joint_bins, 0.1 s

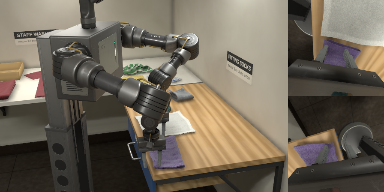R joints 81 23 -116 122 -69 -23 73, 361 -173 825, 0 0 -100, -92 -40 0, 50. L joints 87 -1 -122 120 -63 -19 141, 327 59 838, 0 0 -100, 92 40 0, 50. Torso joints 783. Base. Camera 677 -1340 1608, -26 89 -37, 96 27 -3

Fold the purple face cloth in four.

128 128 128 128 128 128 129 116 128 128 128 128 128 128 128 117 128 128 128 128
